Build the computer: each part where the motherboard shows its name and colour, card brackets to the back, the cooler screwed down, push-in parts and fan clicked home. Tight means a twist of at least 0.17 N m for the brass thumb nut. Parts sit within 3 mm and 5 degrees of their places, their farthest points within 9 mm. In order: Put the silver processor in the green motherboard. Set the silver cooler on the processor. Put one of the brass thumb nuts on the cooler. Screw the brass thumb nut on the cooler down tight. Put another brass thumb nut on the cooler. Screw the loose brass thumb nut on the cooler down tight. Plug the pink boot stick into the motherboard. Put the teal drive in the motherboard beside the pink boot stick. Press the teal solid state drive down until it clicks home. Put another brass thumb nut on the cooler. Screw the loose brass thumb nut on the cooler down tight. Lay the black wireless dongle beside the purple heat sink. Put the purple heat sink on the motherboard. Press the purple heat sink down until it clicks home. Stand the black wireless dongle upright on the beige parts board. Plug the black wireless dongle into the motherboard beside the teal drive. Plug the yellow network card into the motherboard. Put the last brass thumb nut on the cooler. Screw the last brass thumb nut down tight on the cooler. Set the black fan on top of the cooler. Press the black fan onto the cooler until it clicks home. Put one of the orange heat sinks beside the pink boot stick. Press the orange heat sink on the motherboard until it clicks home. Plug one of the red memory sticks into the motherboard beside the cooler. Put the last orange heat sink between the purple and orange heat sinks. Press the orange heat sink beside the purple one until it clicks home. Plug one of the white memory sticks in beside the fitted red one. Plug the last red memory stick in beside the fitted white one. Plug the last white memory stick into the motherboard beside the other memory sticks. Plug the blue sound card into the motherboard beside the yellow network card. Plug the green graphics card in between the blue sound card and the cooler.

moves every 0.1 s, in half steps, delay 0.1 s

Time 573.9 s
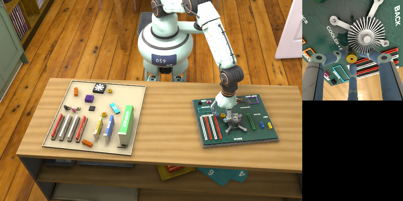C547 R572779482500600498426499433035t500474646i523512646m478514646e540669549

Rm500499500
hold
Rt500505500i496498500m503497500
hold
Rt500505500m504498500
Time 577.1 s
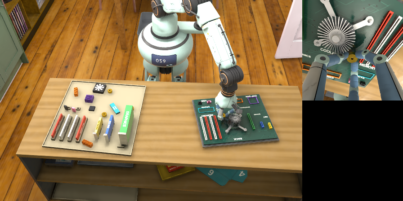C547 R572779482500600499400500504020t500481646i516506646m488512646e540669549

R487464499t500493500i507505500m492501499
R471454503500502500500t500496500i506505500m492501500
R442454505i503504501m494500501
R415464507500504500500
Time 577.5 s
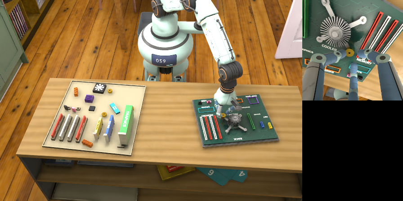C547 R569771482500600499400500505032t500474646i521510646m481514646e538664551

R396476508502506501500i500502501m498499501
R391484509502506501500i500501500
R389490510t500500501
R389492510500504500500
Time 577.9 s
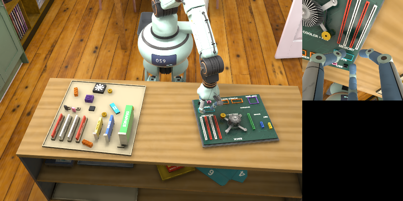C547 R548765484500600499400500509035t500474646i522513647m478513647e527655554

R389492508499506502500
R389492508501506503500
R389492510502506501500
R389492510500506500500
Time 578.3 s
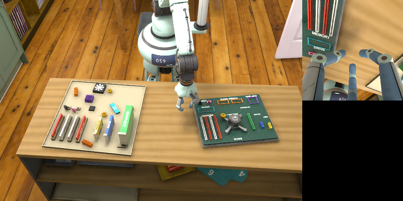C547 R524764486500600499401500512035t500474647i522513647m478513647e515650557

R389492510
R391492509500504500500
R389492508500506500500
R391492509501506503500
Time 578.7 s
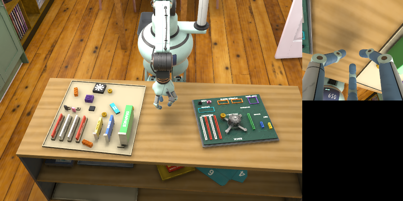C547 R499762488501600499401501516035t500474647i522513647m478513647e503648559

R389492508501506503500
R387492509
R391494509500504500500
R389492508500506500500
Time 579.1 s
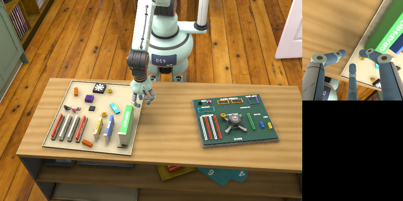C547 R475760491500600499402500520035t500474647i522513647m478513647e493648560

R387492507499506502500
R389496510499506502500
R394506507500504500500
R398520507500504500500
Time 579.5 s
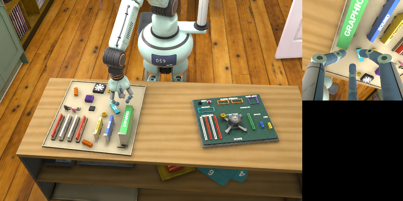C547 R450759493500600499403500524035t500474647i522513647m478513647e481651561

R412542506499504502500
R433562506499504502500
R460572504499504502500
R480570503
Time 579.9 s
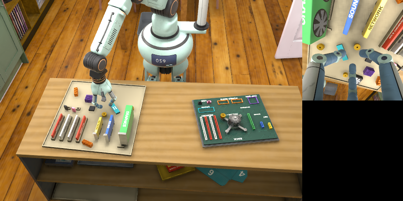C547 R431767495501600499404501527035t500474647i522513647m478513647e470660558

R491554501500502500500
R498532499
R500516500
hold
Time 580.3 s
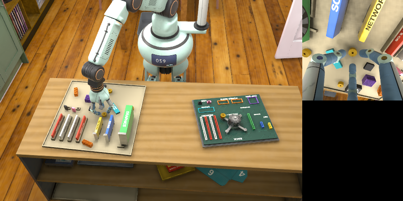C547 R428779495501600499404501529035t500474647i522513647m478513647e467667555

hold
R499506502501500503500
R499514502
R499524502501500503500
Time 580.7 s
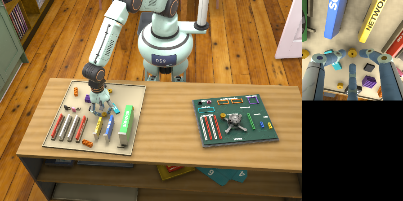C547 R428780495500600499404500529035t500474647i522513647m478513647e467667555

R499528502
R502524501
R500516500
R500510500
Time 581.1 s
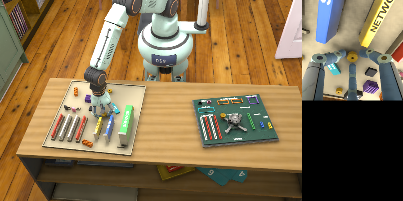C547 R428786495499600500404499529035t500474647i522513647m478513647e466670553

hold
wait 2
Rt500506500i496497500m505497500
hold
Rt500506500i496497500
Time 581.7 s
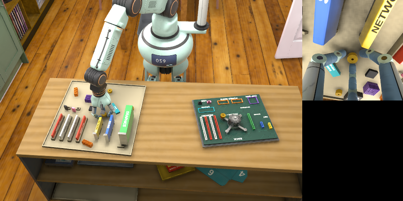C547 R428786495499600500404499529034t500475647i522513647m478512647e466670553

Rt500506500i495498500m505497500
Rt500506500i495498500m505497500
Rt500504500i495498500m505497500
Rt500503499i498499499m503499499
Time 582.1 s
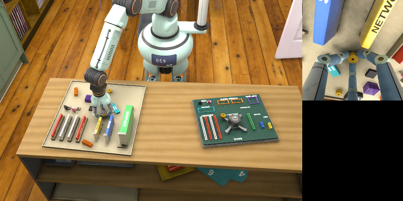C547 R428786495499600500404499529021t500482648i517510647m483510647e466670553

Rt500505497i494496497m507496496
Rt500509495i490494494m511494493
Rt500510495i488493493m512493493
R500494500
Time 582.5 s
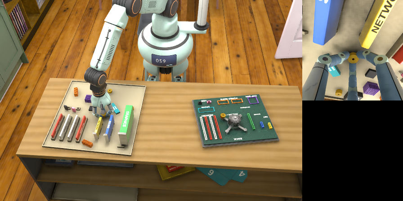C547 R428786495499600500404499529019t500484647i516509647m485509647e466670553

R500484500
R500466500t500508497i490495496m509494496
R500446500t500506497i492496496m507496496
R507424498i492495496
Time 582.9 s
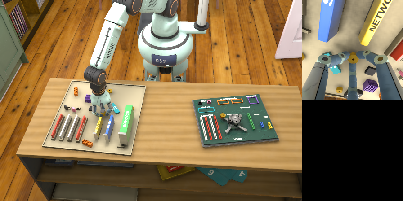C547 R428783495499600500404499529018t500484647i516509646m485509646e467668554

R519410495m508496496
R536408491
R555424487t500507497i490494495m509495496
R576446483t500508497i489494495m510494496
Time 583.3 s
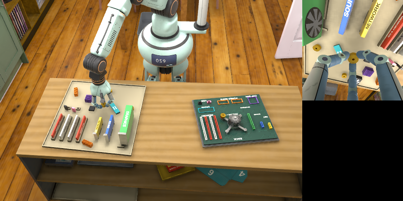C547 R432765494499600499404499529019t500484646i516509646m485509646e472658559

R592470480t500509496i488493494m511493495
R601488478
R606500477t500506497i491495496m508496496
R608506476
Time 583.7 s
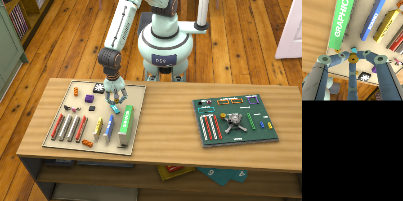C547 R451757490498600500404499529019t500484647i516509646m485509647e482652560

R606508475t500507497
R606508477t500506498
R606508477498502499500
R606508477
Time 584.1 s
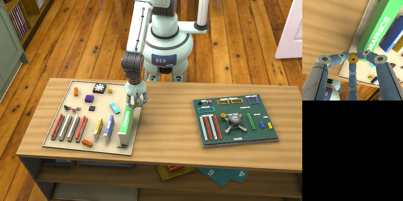C547 R474758485498600500404499529019t500484647i516509646m485509647e493651557

R604508477
R604508477501500498500
R604508477
R606506475
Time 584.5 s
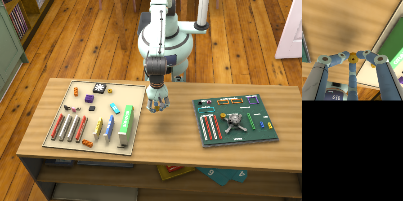C547 R497760479499600499404499530019t500484647i516509646m485509646e503653554

R606508475
R606508477
R608508478499502497500t500507497
R608506476
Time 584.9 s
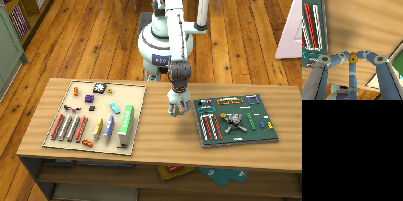C547 R521762474499600500404499530019t500484647i516509646m485509646e514658550

R606508475m508496497
R606510475
R606508475
R606510475
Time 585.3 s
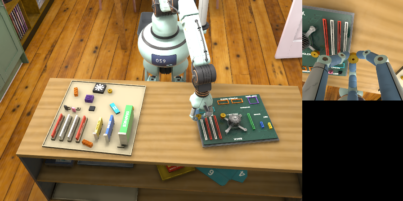C547 R544764468500600499405500530019t500484647i516509646m484509647e525666546

R604514477
R594520479t500508497i490494495m510495495
R578526481t500507497m509495496
R555528487t500508497m510495495
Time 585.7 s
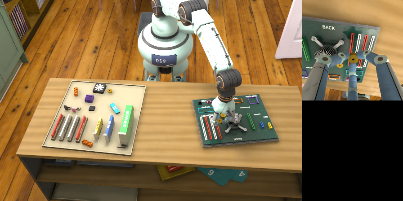C547 R566766463500600499405500530019t500484647i516509646m485509647e537680542

R528526494t500506497i491495496m508495496
R510518497
hold
R500502500m508496496
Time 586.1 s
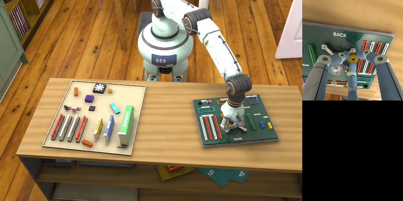C547 R574772462500600499405500530019t500484647i516509646m485509647e541689540

hold
hold
R500510500500502500500
R500520500
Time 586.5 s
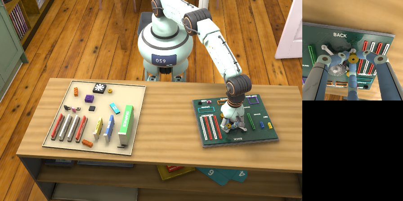C547 R574772462500600499405500531019t500484647i516509646m485509647e541689540

R500522500
R500518500
R500516500
R500514500
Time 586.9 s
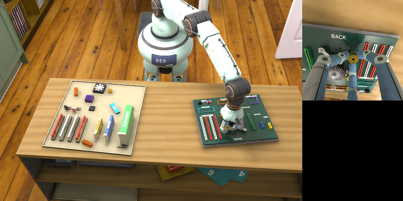C547 R574777462500600499405500531019t500484647i516509646m485509647e542691540

R500508500
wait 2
Rt500503499i495497498m504498498
R500498500t500501500i499500500m501500500
Rt500498500i502501500m498501500
Rt500496500i504502500m496502500
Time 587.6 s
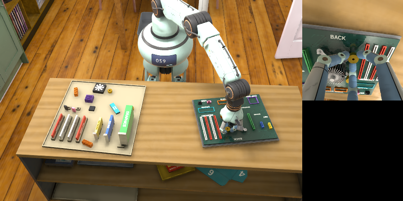C547 R574778462500600499405500531021t500483647i517510647m484510647e542692539

Rt500489499i508504499m492504499
Ri507504500
Rt500494500i504502500m496502500
R496500499499500502500
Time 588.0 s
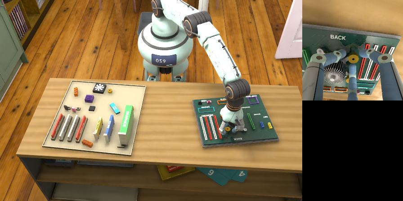C547 R574778462500600499405500531037t500473646i523513647m477513646e542692539

R481498488
R463498479
R456498487502500501500
R459498505
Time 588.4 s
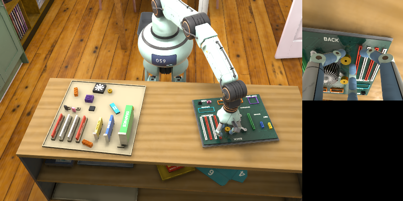C547 R569778459499600499405500531038t500473647i524514647m477513647e540693538

R467498519
R476500529
R490500537
R508500540
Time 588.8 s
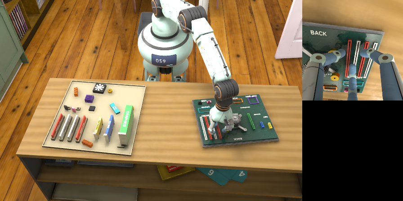C547 R562777463499600499405499532038t500474647i524514647m477513647e536685539

R525500529t500499500
R533500515
R537500499
R534502484t500497501
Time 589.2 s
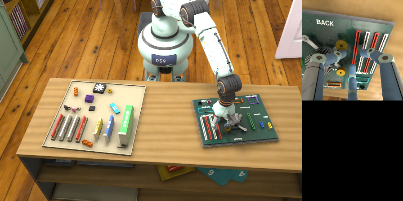C547 R567777468499600499405499531036t500476646i524514647m477513647e538680542

R524502471t500495501
R510502463
R491500462t500497500
R478502470
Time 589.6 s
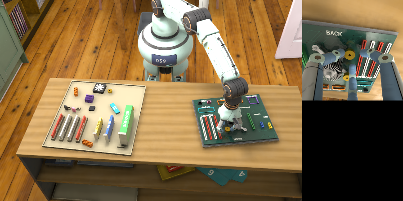C547 R571777462499600500405499531039t500471647i524513647m477513647e541688540

R469500486t500501500
R465500501t500502500
R468500515t500504500
R476500527
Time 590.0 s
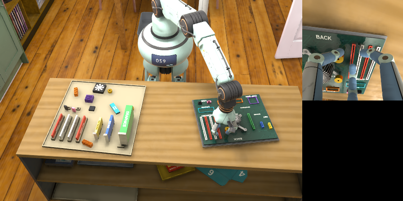C547 R565777460499600499405499531040t500469647i524513647m477513647e538690538

R490500537t500505499
R508500540
R524500531
R533500515t500499500
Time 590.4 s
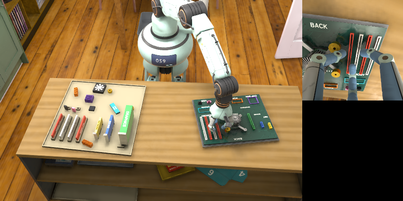C547 R564777467499600499405499532036t500475646i524513647m477513647e536681541

R535500499
R532500485t500497501
R524500471t500494502
R513502462t500494502
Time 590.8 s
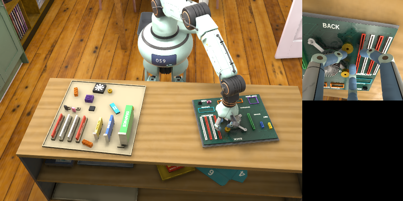C547 R571777466499600500405499531036t500476646i524513647m477513647e540683542

R491502462t500496501
R478502470t500499500
R467500485t500501500
R463500501t500502499
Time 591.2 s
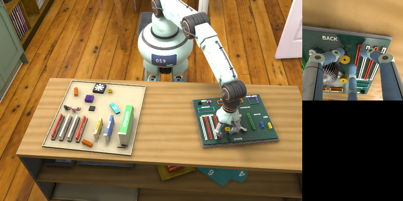C547 R569778460499600500405499531040t500470647i524513647m477513647e540692538

R468498515t500503499
R478500528t500504499
R492500536t500504499
R508500540t500503499
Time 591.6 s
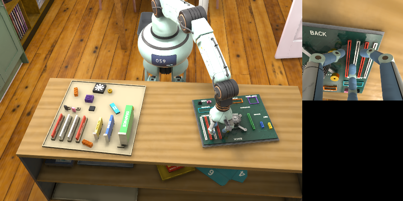C547 R562778463499600499405499532038t500473646i524513647m477513647e536685539

R522500530
R533500515t500499500
R537500499t500497501
R532500485
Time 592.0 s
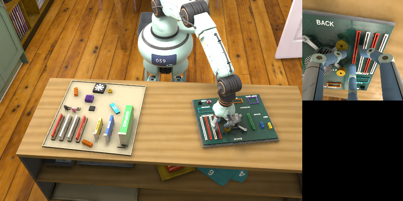C547 R568778468499600499405499531035t500477645i524513647m477513647e538680542

R524500471t500494502
R513502462t500494502
R491502462t500497501
R477502471
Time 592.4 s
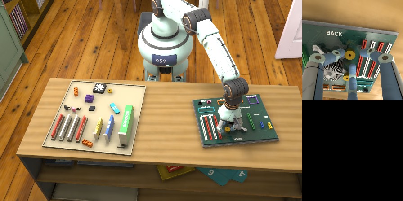C547 R572778462499600500405499531039t500471647i524513647m477513647e541689540

R469500486t500502500
R464500499
R468498515t500504499
R476500529
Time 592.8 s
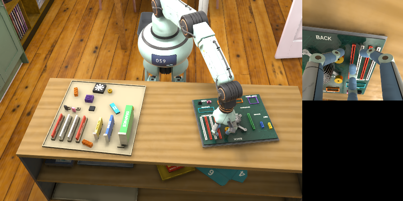C547 R565778460499600499405499531039t500471648i524513647m477513647e538691538

R490500537t500504498
R508500540
R525500529
R533500515t500499501
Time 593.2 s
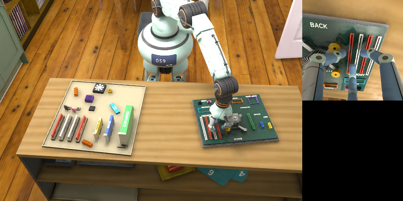C547 R564778467499600499405499531036t500475646i524513647m477513647e536681541

R535500499t500497501
R532500485
R525500469t500494502
R513502462t500494502
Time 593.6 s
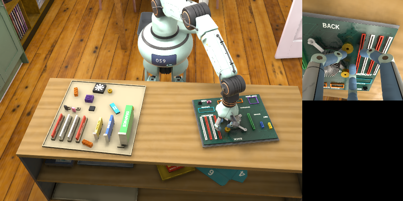C547 R571777466499600500405499531036t500476646i524513647m477513647e540683542

R491502462
R477502471
R469500486t500501500
R464500499t500502499
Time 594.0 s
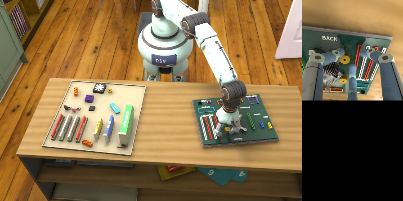C547 R569778460499600500405499531040t500470647i524513647m477513647e540692538

R468498515t500504499
R478500528
R490500535t500504499
R508500540
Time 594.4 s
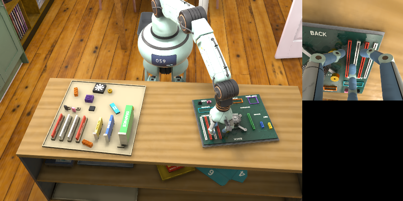C547 R562778463499600499405499532037t500474646i524513647m477513647e536685539

R524500531
R533500515t500499500
R535500499t500497501
R532500485t500496501
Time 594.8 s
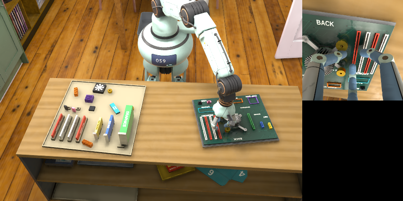C547 R568778468499600500405499531035t500477645i524513647m477513647e538680542

R524500471t500494502
R514502465t500493502
R503502471
Rt500499500
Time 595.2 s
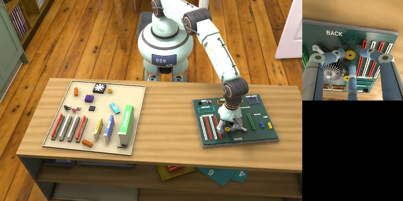C547 R572778463499600500405499531039t500471647i524513647m477513647e541689540

Rt500501500
Rt500502500
hold
hold
R489500489
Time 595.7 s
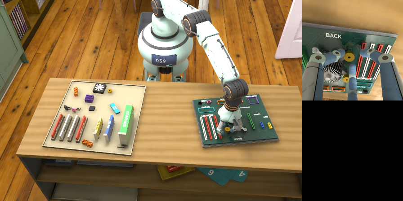C547 R572778462499600500405499531038t500472647i524513647m477513647e541691539

R478498480
R467500485t500501499
R464500499t500502499
R468500515
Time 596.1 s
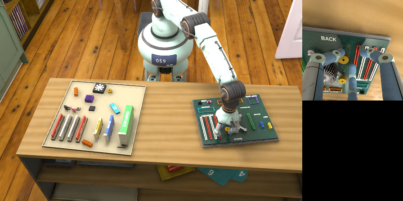C547 R568778459499600499405499531039t500471647i524513647m477513647e539692538

R476500529t500502499
R490500537
R509500538
R523500529
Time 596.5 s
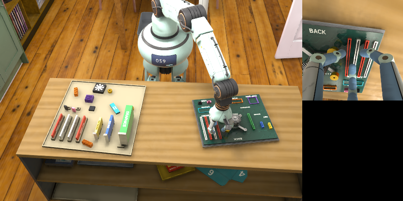C547 R562778464499600499405499532037t500474646i524513647m477513647e536683540

R533500515t500499501
R536500497t500498501
R534500484t500496502
R524500471t500493502
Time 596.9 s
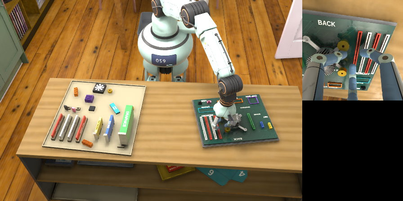C547 R568778468499600500405499531034t500478645i524513647m477513647e539681542

R511502461t500493502
R492502460t500496501
R478502470
R469500486t500501500
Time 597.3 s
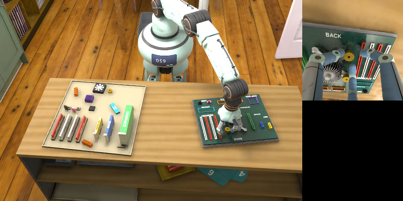C547 R571778461499600500405499531039t500471647i524513647m477513647e540691539

R464500499t500502499
R468498515t500503499
R476500529t500504499
R490500535
